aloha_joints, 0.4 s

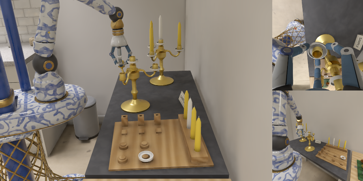R joints -15 11 -4 113 -3 56 64, 443 64 221, 1 -6 -100, 63 -77 5, 50, tips 0 -33 146, 29 16 146, -29 16 146. Torso joints 536. Base. Camera 74 -1270 653, 29 87 -40, 94 -34 -6
[-0.265, 0.185, -0.070, 1.974, -0.055, 0.982, 1.112, 0.35, 0.000, -0.033, 0.146, 0.029, 0.016, 0.146, -0.029, 0.016, 0.146, 0.536, 0.000, 0.000, 0.000]

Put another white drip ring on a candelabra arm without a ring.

[-0.263, 0.194, -0.071, 1.986, -0.055, 0.960, 1.110, 0.25, 0.000, -0.025, 0.144, 0.018, 0.011, 0.143, -0.018, 0.010, 0.143, 0.536, 0.000, 0.000, 0.000]
